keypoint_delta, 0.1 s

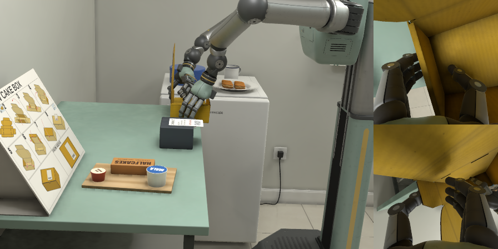R -21 519 2096, -27 62 -74, 82 -26 -51, 40, tips 0 -30 145, 23 28 147, 0 28 147, -23 28 147. L 33 533 1833, -40 92 -1, 34 16 93, 51, tips 0 35 145, 23 -34 147, 0 -34 146, -23 -35 147. Base. Camera 559, 1 30 95, 100 -4 0

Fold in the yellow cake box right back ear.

R529505498496500502503497498t500501500i500500500m500500500r500500500 L499516503502504504494494477t500514502i500499500m500500500r500500500 B500500500
